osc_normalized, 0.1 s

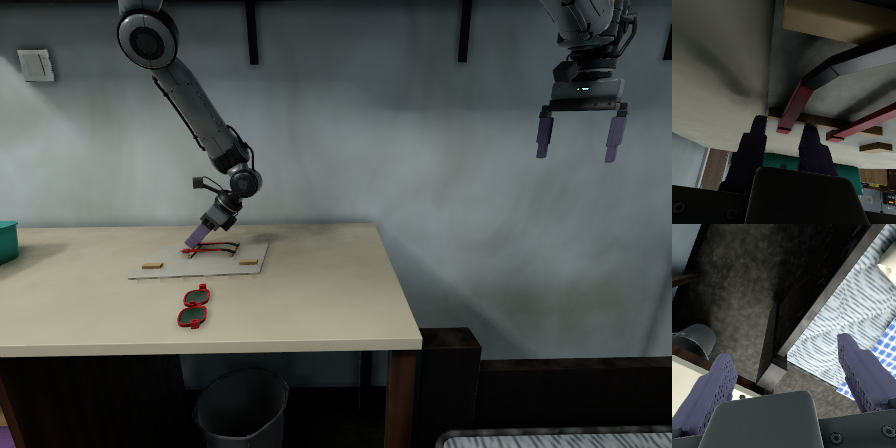R 567 -228 261, 0 0 -100, 0 -100 0, 94. L 140 489 29, -55 45 -71, -64 -77 0, 32. Base. Camera -181 -375 323, 67 69 -29, 71 -70 -1

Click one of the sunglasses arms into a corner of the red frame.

[0.000, 0.000, 0.000, 0.000, 0.000, 0.000, -1.00, 0.000, 0.000, 0.000, 0.000, 0.000, 0.000, 1.00, 0.000, 0.000, 0.000]
